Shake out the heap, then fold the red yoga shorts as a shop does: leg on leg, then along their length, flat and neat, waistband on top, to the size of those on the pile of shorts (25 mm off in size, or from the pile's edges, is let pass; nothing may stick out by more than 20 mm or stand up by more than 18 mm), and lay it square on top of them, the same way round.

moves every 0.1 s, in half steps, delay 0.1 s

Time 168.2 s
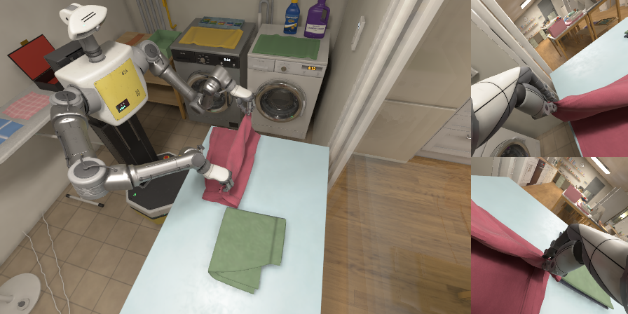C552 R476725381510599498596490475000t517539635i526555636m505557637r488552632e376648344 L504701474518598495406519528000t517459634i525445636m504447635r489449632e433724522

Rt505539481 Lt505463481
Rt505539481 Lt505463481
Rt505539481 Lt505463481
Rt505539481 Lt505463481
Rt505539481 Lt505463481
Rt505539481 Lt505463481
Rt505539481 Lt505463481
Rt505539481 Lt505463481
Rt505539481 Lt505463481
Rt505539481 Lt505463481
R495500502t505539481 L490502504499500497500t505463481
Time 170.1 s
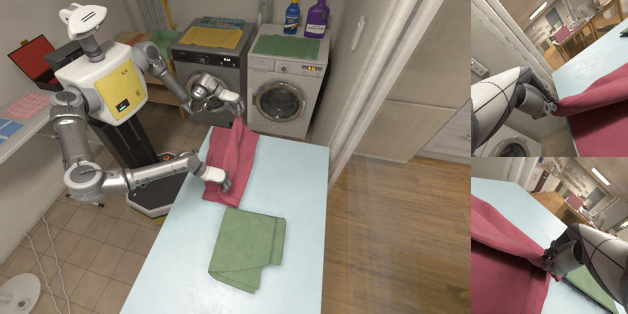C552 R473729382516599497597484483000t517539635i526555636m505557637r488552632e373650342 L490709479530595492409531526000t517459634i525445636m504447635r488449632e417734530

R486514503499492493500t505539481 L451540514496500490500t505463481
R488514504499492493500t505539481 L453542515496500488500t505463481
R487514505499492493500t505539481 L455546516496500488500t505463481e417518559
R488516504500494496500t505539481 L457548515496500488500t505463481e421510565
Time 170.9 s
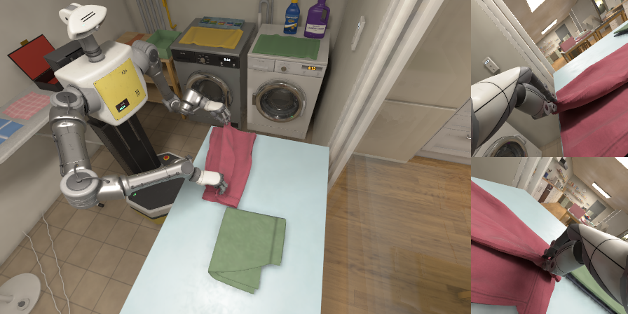C552 R469736383524597498597476493000t517540635i526555636m505557637r488552632e367656340 L473728484546588488415547523000t517459634i525445636m504447635r488449632e381742550

R492514503500496496500t505539481 L472548510498502490500t505463481
R493512501500496496500t505539481 L477542508497502492500t505463481
R495510502t505539481 L480536507497500492500t505463481
R496506500499500497500t505539481 L487524505t505463481
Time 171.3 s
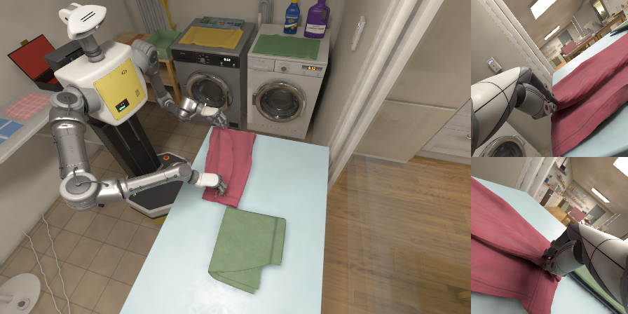C552 R468739383527596499596473495000t517540635i526555636m505557637r488552632e365660339 L468737485551585486418553523000t517459634i525445636m504447635r488449632e366741557

R497502501t505539481 Lt505463481
R499500502t505539481 L499500502t505463481
Rt505539481 Lt505463481
Rt505539481 Lt505463481
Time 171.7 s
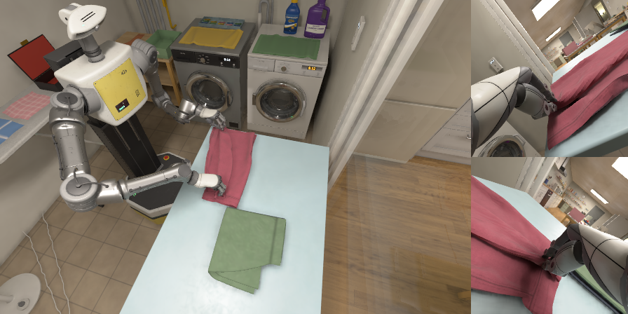C552 R467740383528596499596472495000t517540635i526555636m505557637r488552632e364661339 L466740486552584486419554522000t517459634i525445636m504447635r489449632e362740557

Rt505539481 Lt505463481
Rt505539481 Lt505463481
Rt505539481 Lt505463481
Rt505539481 Lt505463481
Rt505539481 Lt505463481
Rt505539481 Lt505463481
Rt505539481 Lt505463481
Rt505539481 Lt505463481
Rt505539481 Lt505463481
Rt505539481 Lt505463481
Rt505539481 Lt505463481
Rt505539481 Lt505463481
Rt505539481 Lt505463481
Rt505539481 Lt505463481
Rt505539481 Lt505463481
Rt505539481 Lt505463481
Rt505539481 Lt505463481
Rt505539481 Lt505463481
Rt505539481 Lt505463481
Rt505539481 Lt505463481
Rt505539481 Lt505463481
Rt505539481 Lt505463481
Rt505539481 Lt505463481
Rt505539481 Lt505463481
R500496500t505539481 L502492501t505463481
R507488499499500502500t505539481 L512476498501500503500t505463481
R514482497500502504500t505539481 L522460494501500507500t505463481
R519478497500504504500t505539481 L530450491502500510500t505463481
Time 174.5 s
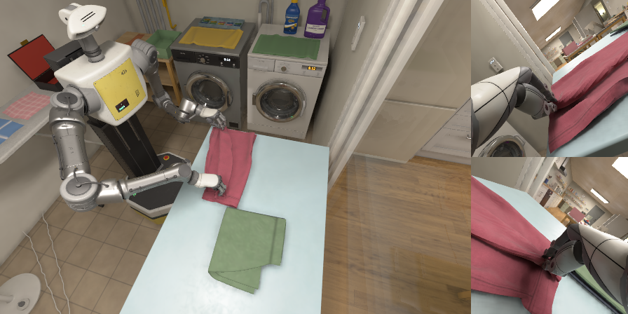C552 R468739383527596499596473495000t517540635i526555636m505557637r488552632e365660339 L468738485552584486419554523000t517459634i525445636m504447635r489449632e364741557

R521478496500506504500t505539481 L537444489504500510500t505463481e598506473
R524476495500506504500t505539481 L541438489504500512500t505463481e611500466
R526476494500506506500t505539481 L548436488504500512500t505463481
R529478493500506506500t505539481 L554436484504500512500t505463481
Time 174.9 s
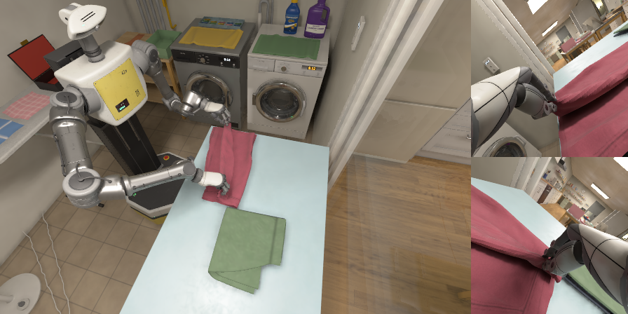C552 R473735382524597498597476491000t517540635i526555636m505557637r488552632e369656341 L475727483545588487415547524000t517459634i525445636m504447635r489449631e383742551

R532480491500506504500t505539481 L557438482504500512500t505463481
R534482492500506504500t505539481 L561442482504500512500t505463481
R536484491501506507500t505539481 L566446482504500512500t505463481
R536486491501506507500t505539481 L570450481504500512500t505463481
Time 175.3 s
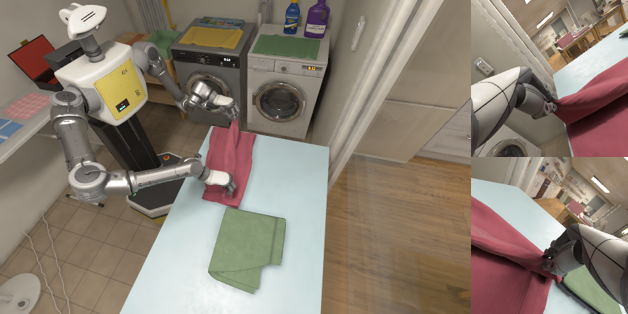C552 R479731380520598497597480487000t517540635i526555636m505557637r488552632e375652344 L487715479536593489411538525000t517459634i525445636m504447635r489449631e407738540

R536488491500506504500t505539481 L573452480504500512500t505463481
R534490490500506504500t505539481 L574456479504500510500t505463481
R534492490500506504500t505539481 L572460478502502510500t505463481e580448468
R534492490500506504500t505539481 L567466480502502510500t505463481
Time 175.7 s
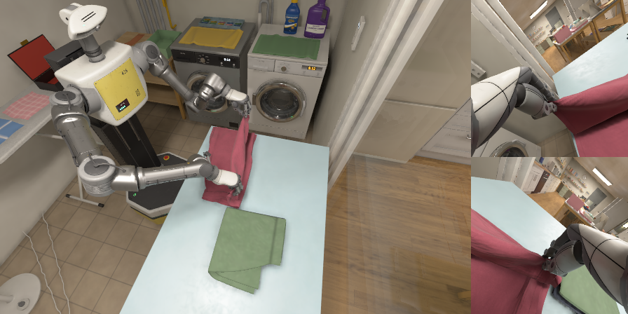C552 R487729378515599498597485483000t517540635i526555636m505557637r488552632e382650348 L502705475527596492408528526000t517459634i525445636m504447635r489449632e427728530

R531494493500504504500t505539481 L561472482501500507500t505463481
R526494494500504504500t505539481 L556478484502500505500t505463481
R516498493t505539481 L536488491t505463481
R501500498499500497500t505539481 L499502502t505463481
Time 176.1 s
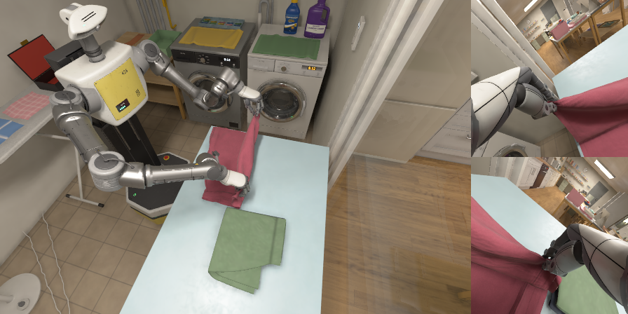C552 R494728376511599498597489479000t517540635i526555636m505557637r488552632e387650353 L516700471520598494406521528000t517459634i525445636m504447635r489449631e440719524

R488504504500498496500t505539481 L467516512498500495500t505463481
R480504507500498496500t505539481 L448524515498498490500t505463481
R477508508500496496500t505539481 L442530515498498490500t505463481
R475510507498496495500t505539481 L441534517498500490500t505463481
